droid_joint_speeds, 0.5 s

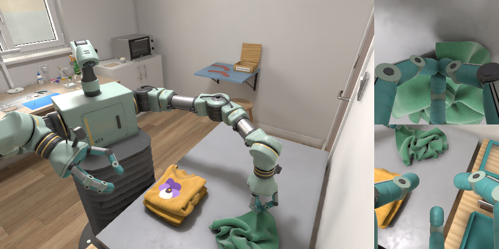R joints 113 59 -83 135 -120 68 -31, 468 -130 1090, 64 53 -56, 33 -85 -42, 45, tips 0 -31 147, 26 15 147, -26 16 147. L joints 96 27 -104 52 -111 97 23, 665 272 851, 7 0 -100, 87 48 7, 1, tips 0 9 143, 7 -2 142, -10 -3 142. Torso joints 252. Base. Camera 907 -240 1483, -67 55 -50, 65 76 -2

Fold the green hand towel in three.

[0.00, 0.00, 0.00, 0.00, 0.00, 0.00, 0.00, 0.68, 0.000, 0.000, 0.000, 0.000, 0.000, 0.000, 0.000, 0.000, 0.000, 0.17, 0.12, -0.03, 0.35, -0.07, -0.04, -0.18, 0.92, 0.000, 0.000, 0.000, 0.000, 0.000, 0.000, 0.000, 0.000, 0.000, 0.000, 0.000, 0.000, 0.000]
